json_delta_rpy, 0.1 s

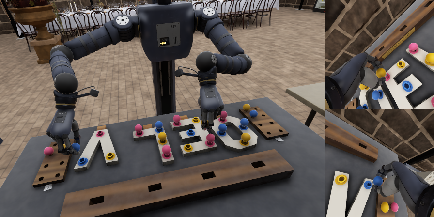R 588 -459 105, 0 -1 -100, 96 -29 0, 26, tips 16 27 124, 24 68 125, 6 67 125, -10 43 56, -22 42 51. L 603 19 123, -1 0 -100, -99 15 1, 25, tips 15 -27 124, 24 -66 125, 6 -68 125, -10 -42 56, -22 -42 51. Base. Camera 1083 -210 553, -81 13 -57, 19 98 -6

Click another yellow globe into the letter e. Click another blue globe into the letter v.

{"right": {"position": {"x": 0.0, "y": 0.3, "z": -4.9}, "grip": 0.12, "thumb": {"thumb_x": 0.0, "thumb_y": -1.0, "thumb_z": 1.0}, "index": {"index_x": 0.1, "index_y": 1.0, "index_z": 0.1}}, "left": {"position": {"x": 5.6, "y": -18.7, "z": -6.9}, "rotation": {"roll": 0.0, "pitch": -0.4, "yaw": -0.8}, "grip": 0.10}}
